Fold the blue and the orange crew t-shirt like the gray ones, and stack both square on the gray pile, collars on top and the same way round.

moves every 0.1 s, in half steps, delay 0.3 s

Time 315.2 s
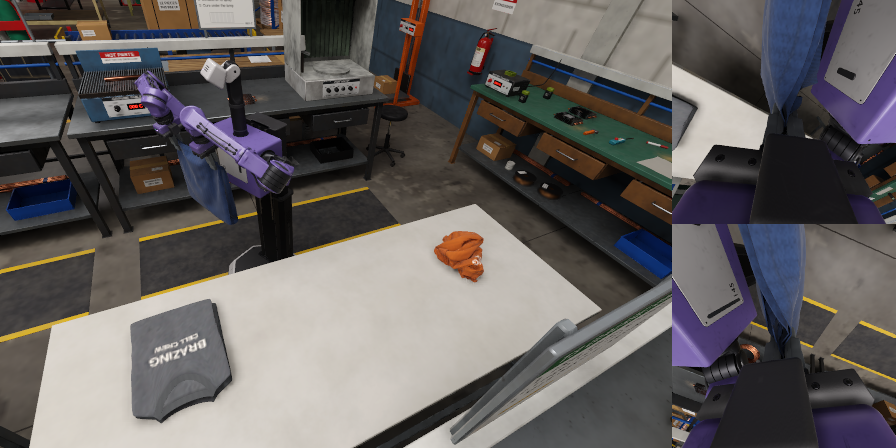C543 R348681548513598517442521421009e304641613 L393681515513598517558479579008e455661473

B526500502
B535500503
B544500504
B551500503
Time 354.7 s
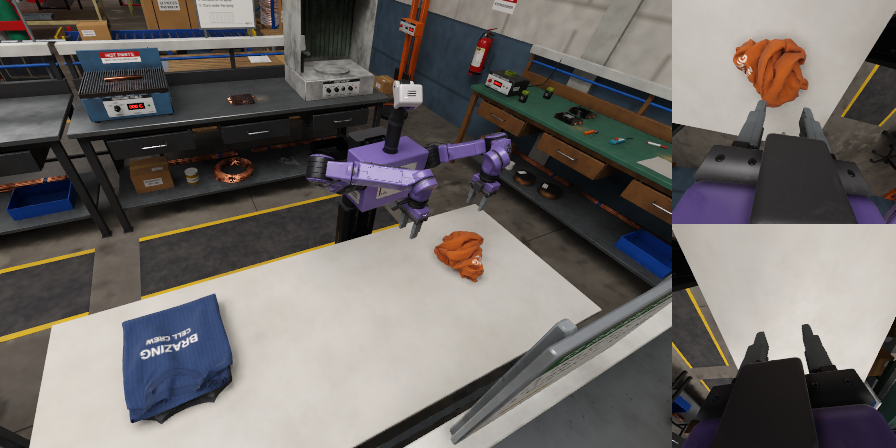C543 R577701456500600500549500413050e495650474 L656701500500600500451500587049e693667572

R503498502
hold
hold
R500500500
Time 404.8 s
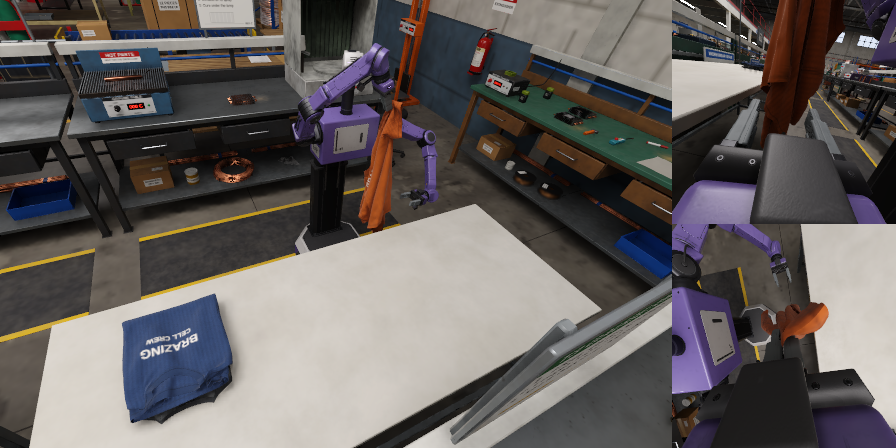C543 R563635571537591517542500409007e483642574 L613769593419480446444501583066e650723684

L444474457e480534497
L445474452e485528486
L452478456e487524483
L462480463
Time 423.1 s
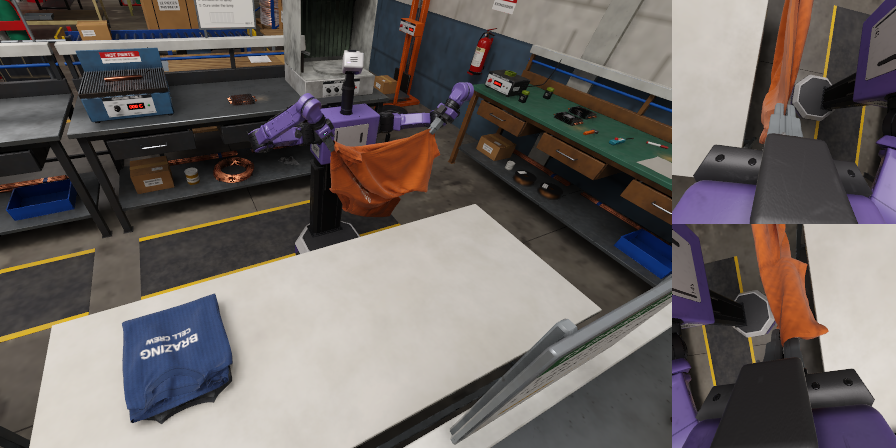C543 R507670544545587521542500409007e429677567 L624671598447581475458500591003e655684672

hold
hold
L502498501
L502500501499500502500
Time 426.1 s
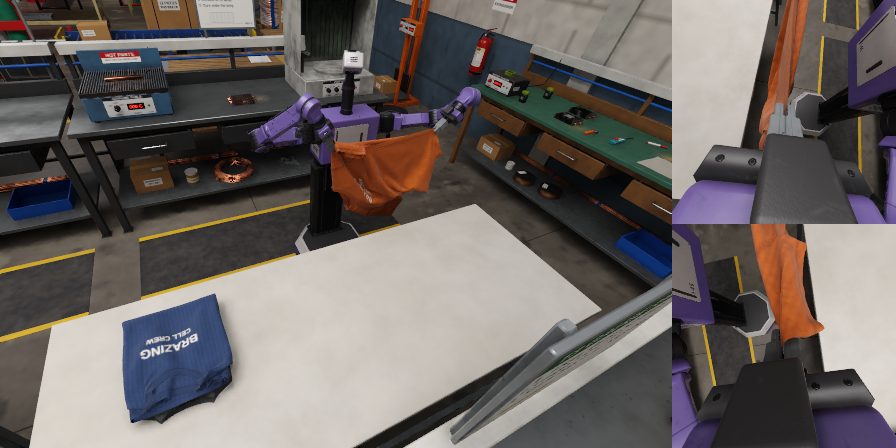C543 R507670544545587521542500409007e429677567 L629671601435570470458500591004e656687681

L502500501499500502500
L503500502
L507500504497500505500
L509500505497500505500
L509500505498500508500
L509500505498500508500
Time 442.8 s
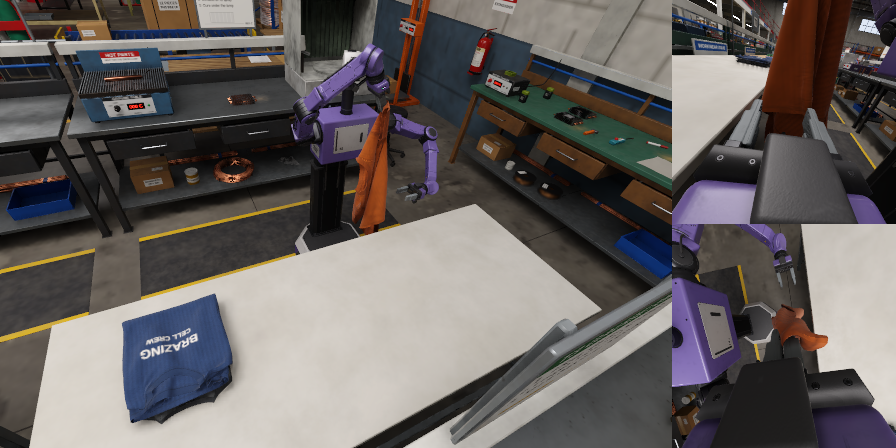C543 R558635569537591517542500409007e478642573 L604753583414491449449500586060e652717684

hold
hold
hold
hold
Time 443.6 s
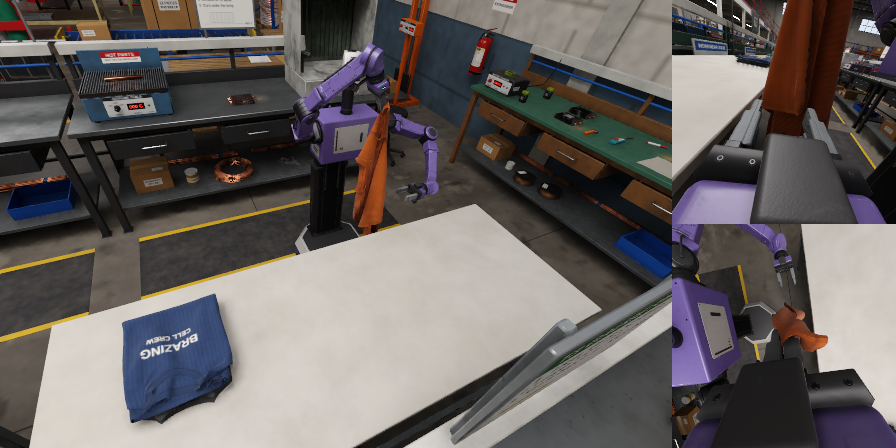C543 R558635569537591517542500409007e478642573 L604753583414491449449500586060e652717684

hold
hold
hold
hold
hold
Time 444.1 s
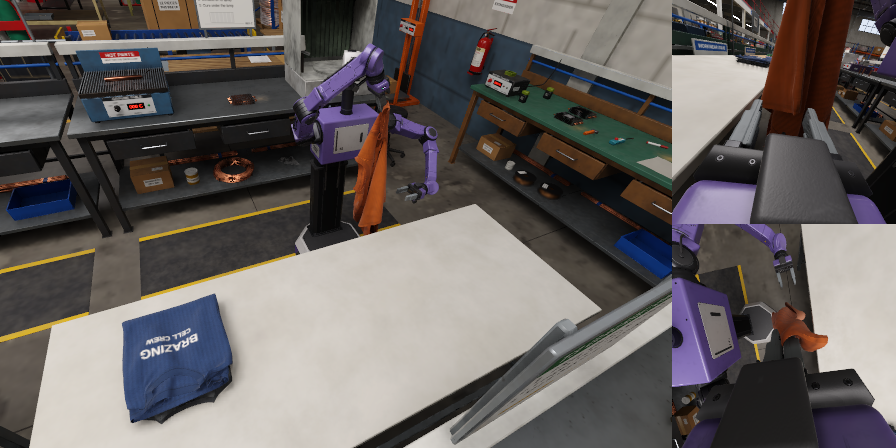C543 R558635569537591517542500409007e478642573 L604753583414491449449500586060e652717684

hold
hold
hold
hold
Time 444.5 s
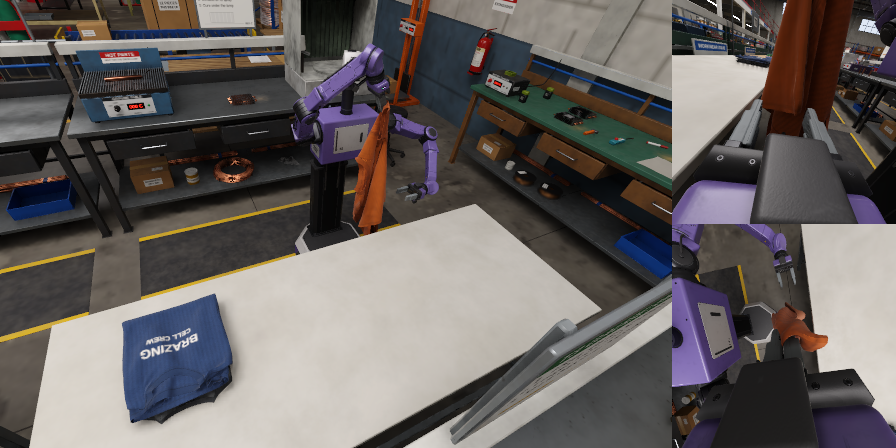C543 R558635569537591517542500409007e478642573 L604753583414491449449500586060e652717684

hold
hold
hold
hold
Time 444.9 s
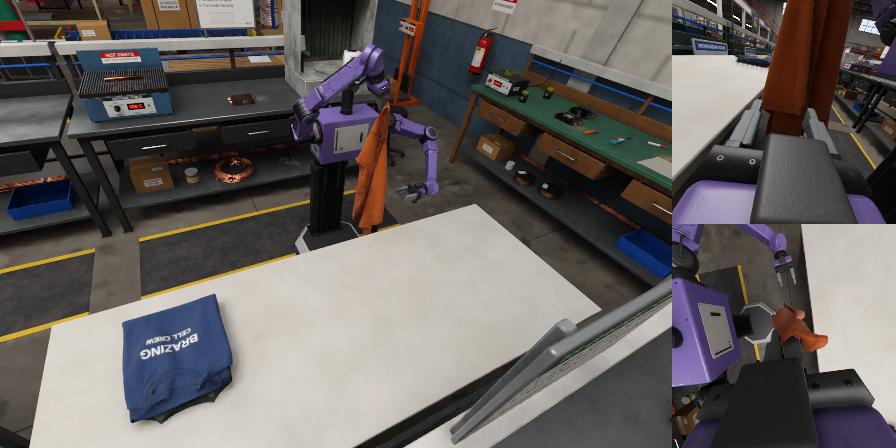C543 R558635569537591517542500409007e478642573 L604753583414491449449500586060e652717684

L492504505499498502497
L484510511498496503500e494512513
L470518519496492507496e488526523
L462524524492490509491e480538532
L455524524491488511500e475546534
L454522521491488511496e472550534
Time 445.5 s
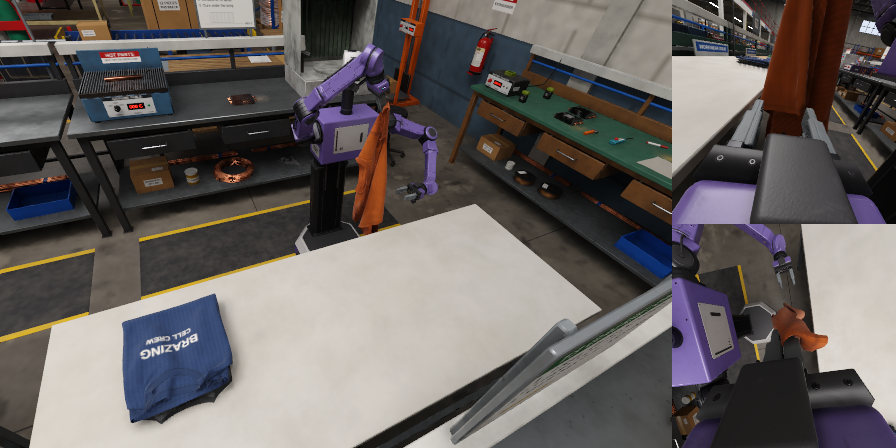C543 R558635569537591517542500409007e478642573 L603754584415490448448500585052e652717685

L455520517493488512500e469552532
R500500500 L458516512493488512495e468550530
L459512506493486512500e467550524
L461510499492486509500e467548520
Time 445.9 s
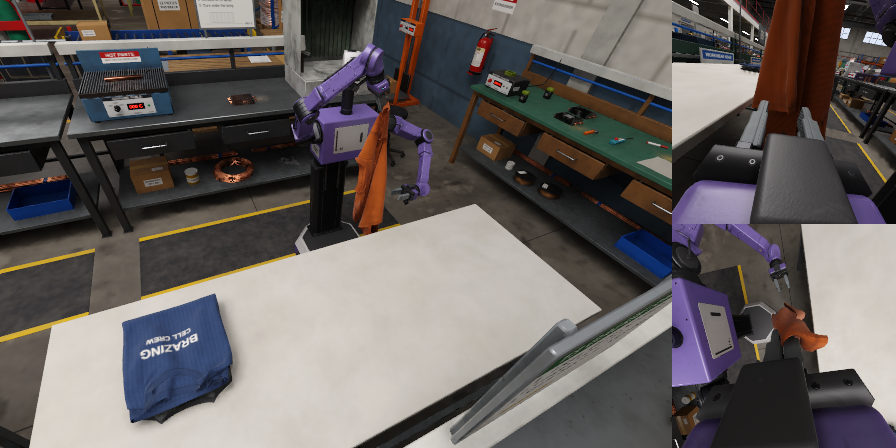C543 R558635569537591517542500409007e478642573 L596758588419483444443501582044e649723690

L460504492495490509500e470544510
L462500486496494507500
L462496482
L462494477499498502497
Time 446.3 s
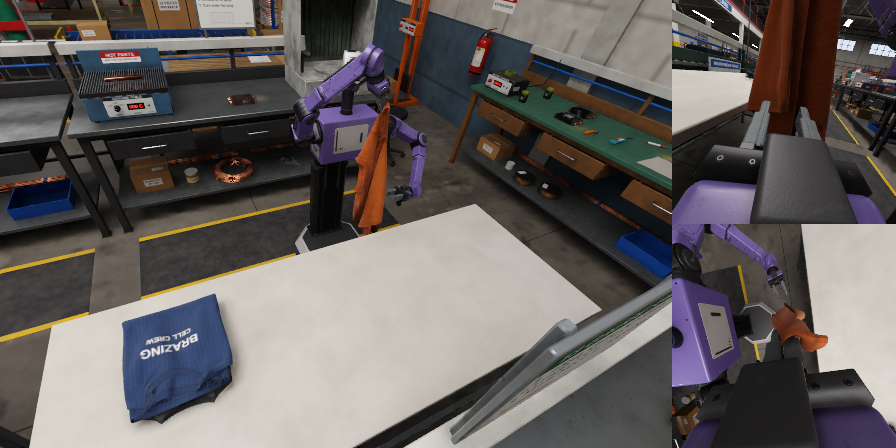C543 R558635569537591517542500409007e478643573 L590760588424476439437500578039e644731694

L463488473
L463486468
L469484470
L474486473
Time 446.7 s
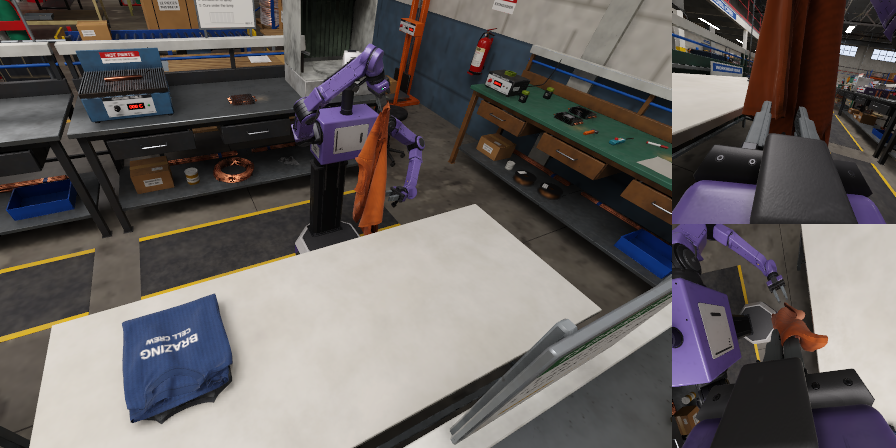C543 R558635569537591517542500409007e478643573 L583759585426474438436500577036e640737693

L484490483
hold
hold
hold
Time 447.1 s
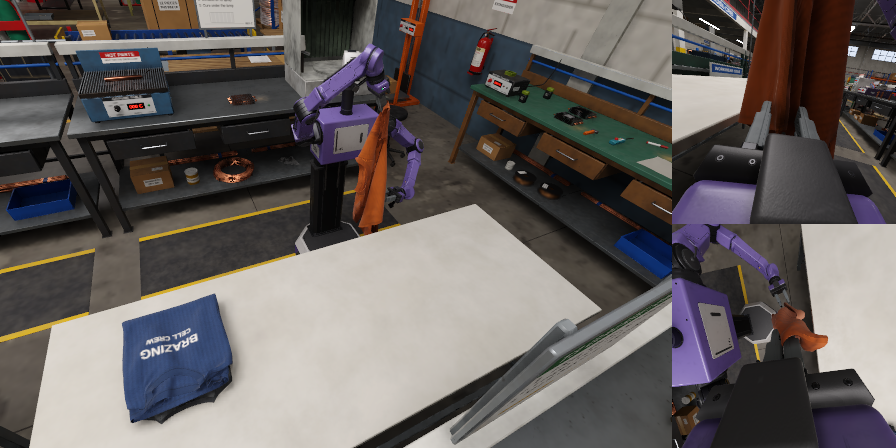C543 R558635569537591517542500409007e478643573 L579757581426474438436500577036e639739690

hold
L500500500500500500493
hold
hold
hold
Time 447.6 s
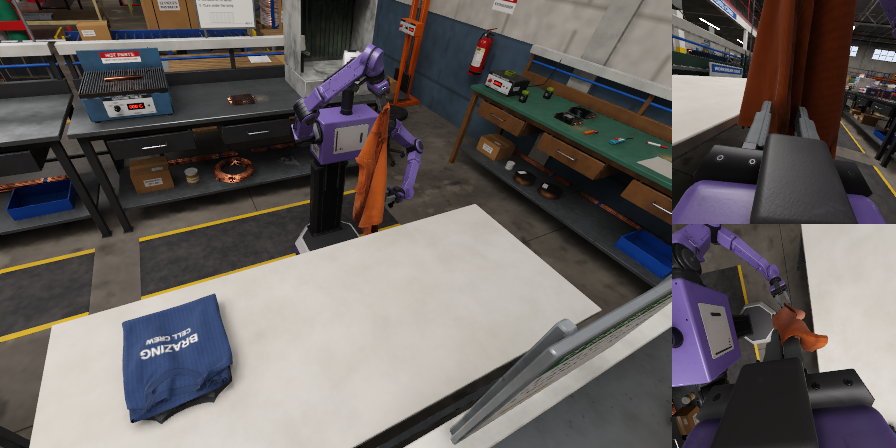C543 R558635569537591517542500409007e478643573 L578757580426474438436500577036e639740690

L500500500500500500493
hold
hold
hold
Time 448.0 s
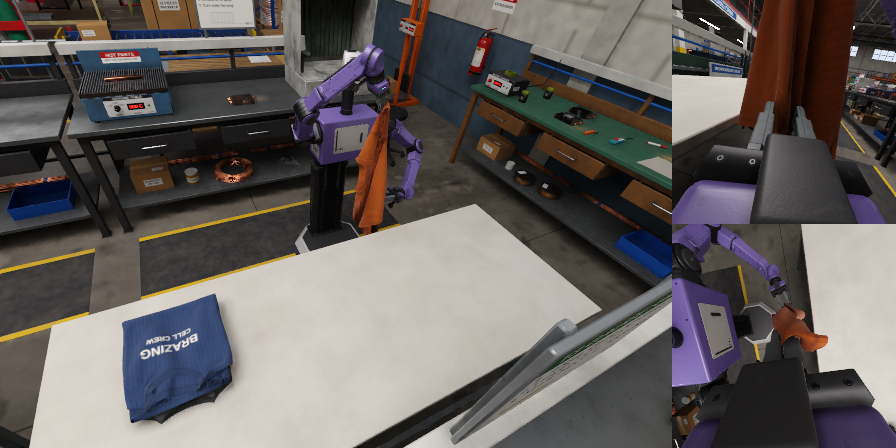C543 R558635569537591517542500409007e478643573 L578757580426474438436500577022e639740690

L500500500500500500493
hold
L501500503
hold
L501498503500500500493
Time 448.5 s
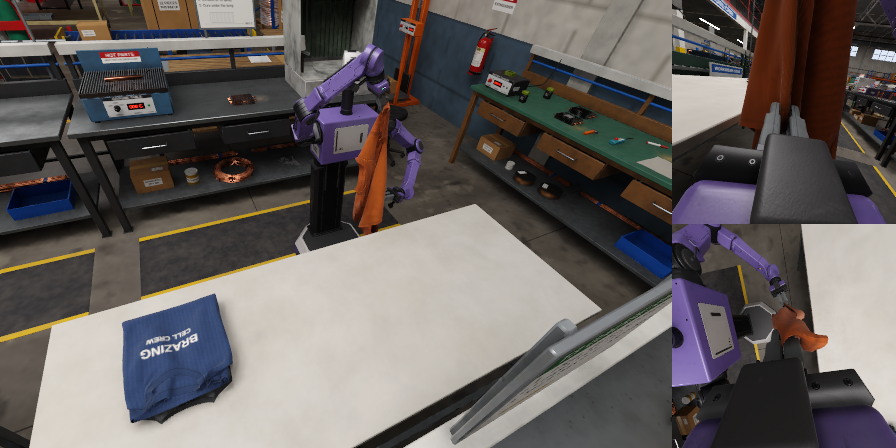C543 R558635569537591517542500409007e478643573 L578757580426474438436500577015e639740689

L500498500500500500493
L500498500500500500495
L500500500
hold
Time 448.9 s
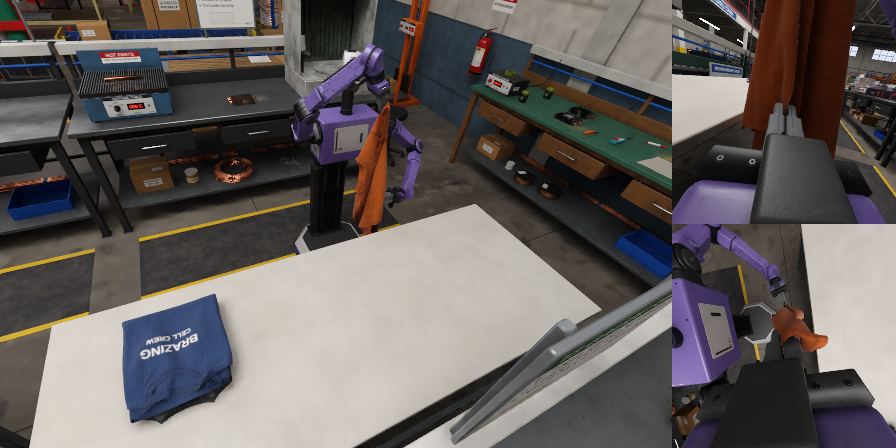C543 R558635569537591517542500409007e478643573 L579757580426474438436500577006e639740690

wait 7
R497500501 L505498503501500498500
R494502499 L516496505504502493500
R489506495 L530494512508504486500
R482512491 L546490516514508481500
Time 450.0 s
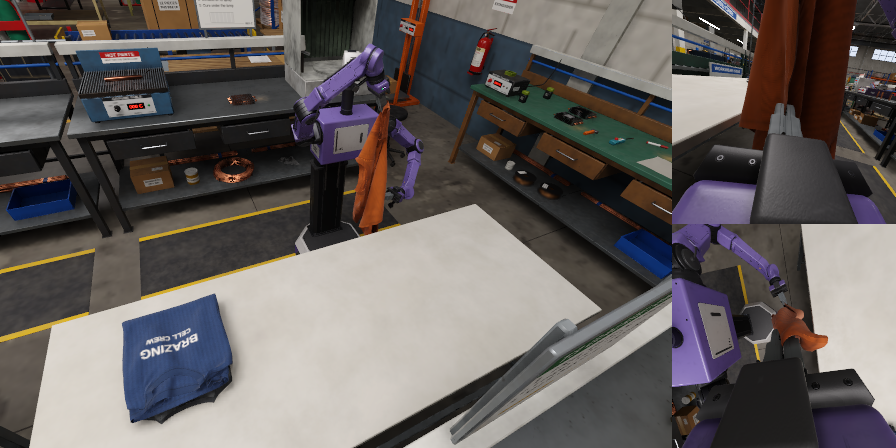C543 R558635569537591517542500409007e478643573 L579757580426474438436500577003e639739690

R476516490501500498500 L556484520516508477500
R471518487 L562480521518510474500
R468518487 L562474521518510474500
R467518485501500498500 L562472521521510473500
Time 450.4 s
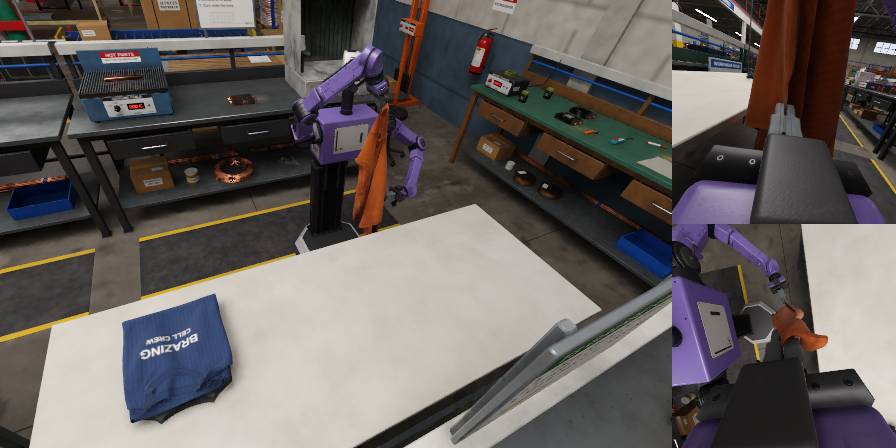C543 R556636568537591517542500409007e477643572 L582756582424480438437500578003e643734691

R465518484 L559468522521510473500
R464518483501500498500e461526479 L557466521519510472500
R459520482501500498500 L555462522518508471500
R456520480502500497500 L553456521518508471500
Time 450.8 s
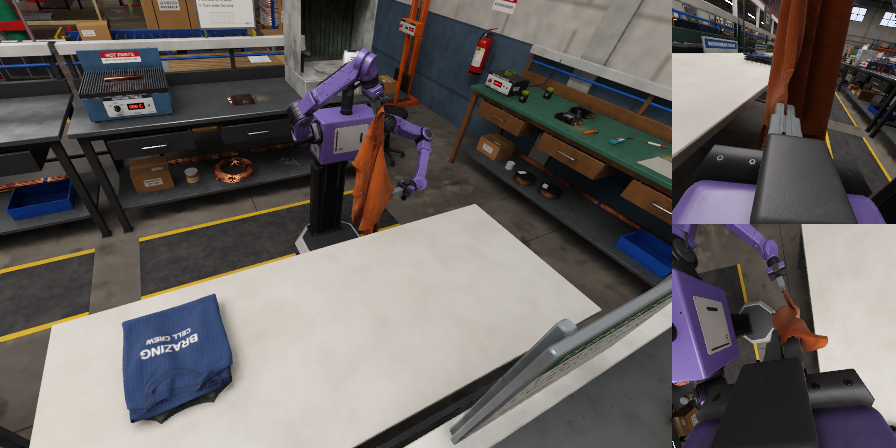C543 R552638566538591518542500409007e471646569 L592753585419497441441501581003e649720693

R452520478 L552450522519506469500
R451518477502500497500 L550442521519506469500
R449520476 L550436521519506469500
R447520475501500498500e465516495 L549432520519506469500e494454522
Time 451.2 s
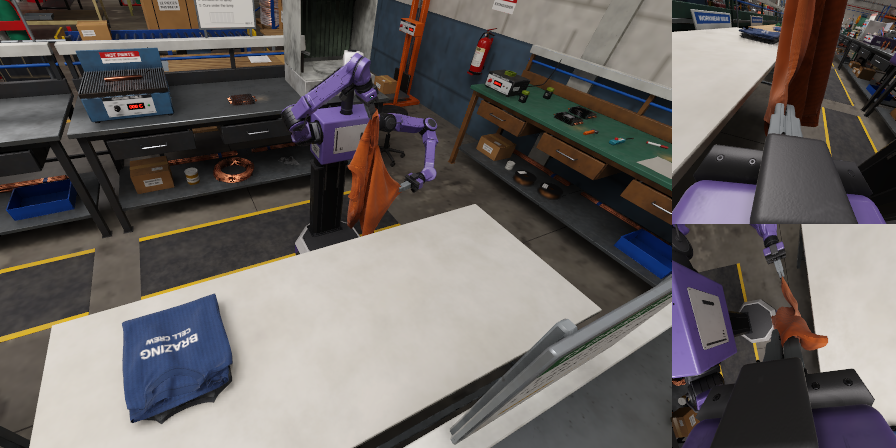C543 R546642563539590518542500409007e465649566 L601747588418515446445501583003e652707696

R447522475501500498500e453530493 L547428519518508471500
R446522474502500497500 L545426518518506471500e495480516
R445522476 L542424519518506471500e498486511
R446526474502500497500 L536424517519506469500e501496503
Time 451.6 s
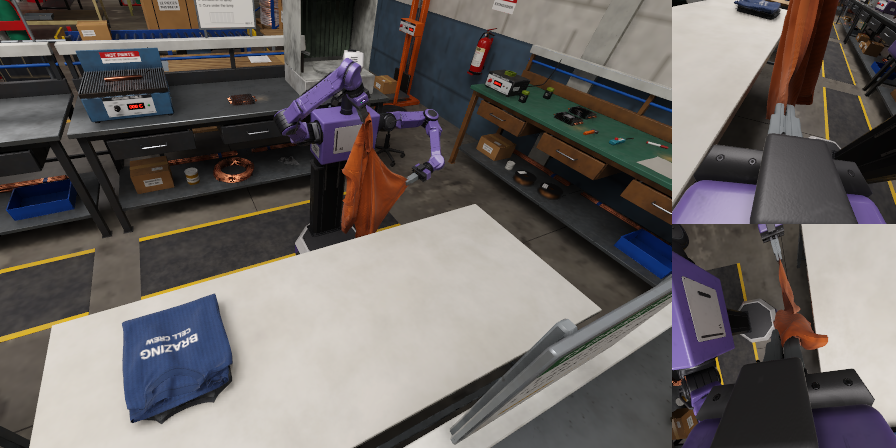C543 R539645560540590519542500409007e458653565 L608738591420534451448501585003e652695699

R447526475 L533424515519506469500e505502489
R449530476499500497500 L529426513519506469500e507508481
R451532477 L528426512516504470500
R451536477501500498500 L526424511515504472500
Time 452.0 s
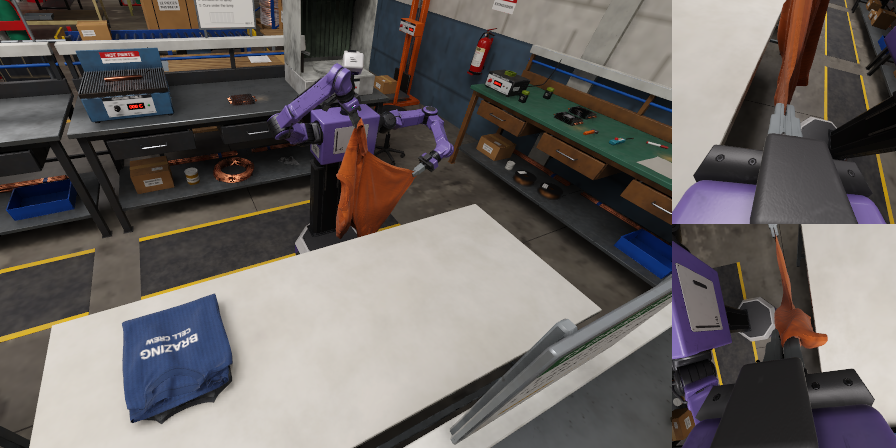C543 R530648556542589520542500409007e450658564 L615726594425550457451501587003e651693701

R452540478e467522501 L523422512515504472500e512506461
R452544478501500498500e456540503 L522422511515504472500e515500453
R453548476501500498500 L520420510516504470500e514492446
R453552476 L518420509514504469500
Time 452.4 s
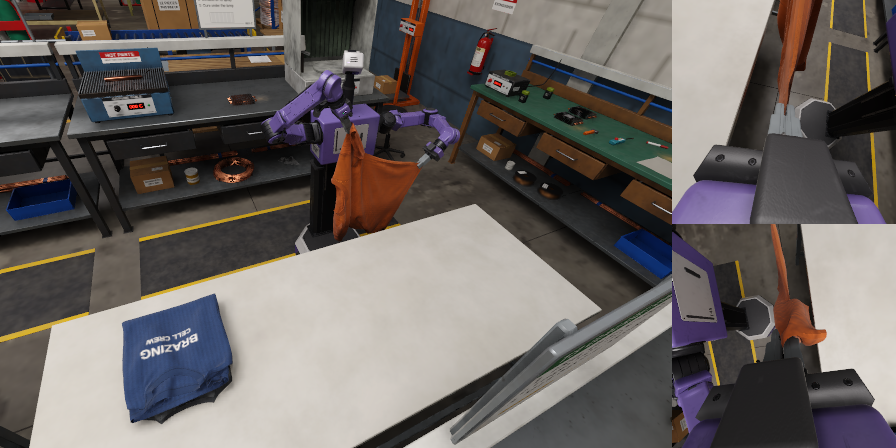C543 R523653552543588519542499409007e443663564 L619715596433566464453501588003e652694698

R453556476501500498500 L516418508514502469500
R454558479 L515416507513502471500
R456562480501500498500 L512416507515502472500
R456564480501500498500 L510414506515504472500
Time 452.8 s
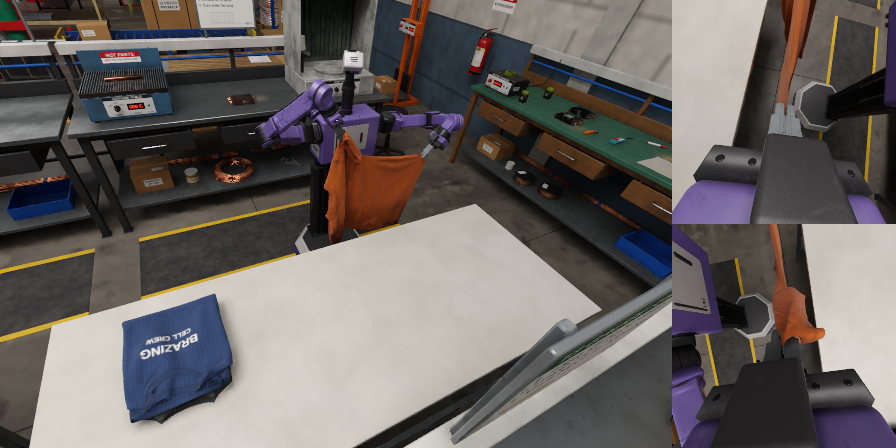C543 R516660548544588520542500409007e436669564 L623703598444577471455500589003e654693691

R459560482 L508420507514504473500
R465552484501500498500 L504432505512502477500
R474538489 L502450504508502484500
R485522493 L501470503
